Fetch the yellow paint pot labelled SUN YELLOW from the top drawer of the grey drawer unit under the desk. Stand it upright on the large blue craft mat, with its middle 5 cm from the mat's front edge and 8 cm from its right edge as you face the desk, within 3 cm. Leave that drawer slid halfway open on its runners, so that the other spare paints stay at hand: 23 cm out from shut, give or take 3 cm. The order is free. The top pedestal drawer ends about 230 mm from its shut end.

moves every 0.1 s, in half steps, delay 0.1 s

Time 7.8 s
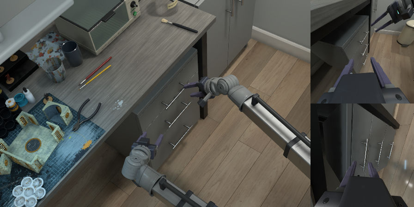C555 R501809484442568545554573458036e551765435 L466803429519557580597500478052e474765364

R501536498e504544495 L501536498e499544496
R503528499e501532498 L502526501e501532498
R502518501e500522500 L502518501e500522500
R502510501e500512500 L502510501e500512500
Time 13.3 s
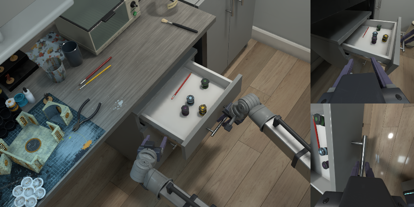C555 R532832458466590527571544445021e568776420 L469811433513557581599499485055e479776365

L539504544496470499500
R499498502 L541504545496468499500
L542504547496468499500
R500492500502500505500 L542504547498468499500
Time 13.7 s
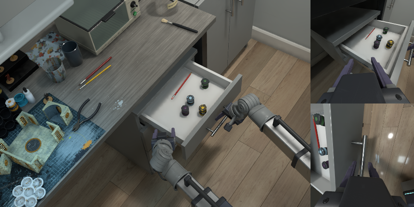C555 R532832458466590527571544445036e567776420 L476812441497559581600498506055e493776371

R503486499507500509500 L542502547498468499500
R506478496512500515500 L543502546498468499500
R508470495517500519500 L543502546498468499500
R512460496519500524500 L543504546496468499500
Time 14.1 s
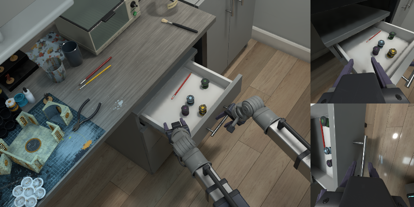C555 R533829457459586532567552447036e571776417 L485814451479560577596498527055e508776380

R522454499520502527500 L543504546496468499500
R543456509519500524500 L543504546496468499500
R567464520515500518500 L543502546498468499500
R585480531 L543502546496466499500
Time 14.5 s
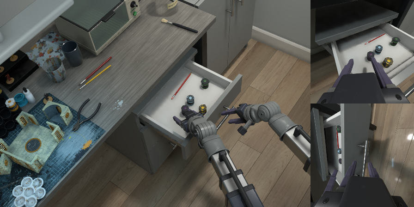C555 R539821458447573543557568455036e582776410 L494815460464562569588498548055e523776392

R592494534 L543504546496466499500
R588500532500498500500 L542504543496468499500
R579502529499498497500 L542504541498470499500
R560502522 L538502537498472499500
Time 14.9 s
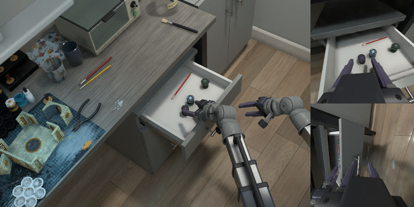C555 R556820464444571543556570457036e599776413 L502816469449564558575499566055e537776407

R543502516 L533502533498476499500
R524500509 L525500526498480499500
L519500518498486499500
L512500509
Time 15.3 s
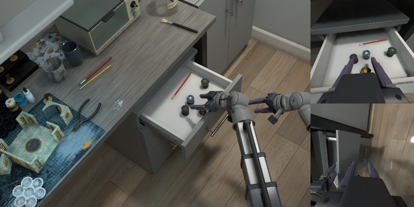C555 R564821468445572543557570456036e606776417 L508816476441565548563500577055e546776419

L504498501500498500500
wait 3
L500498500
hold
R498498499 L498498499
hold
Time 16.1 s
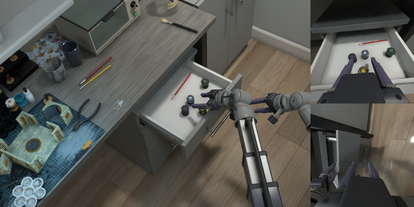C555 R564821467445572543557570456036e606776417 L509816476440565547562500578055e548776422

R498498499
L500498500
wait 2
L501506498495500496500
L501516498493500491500
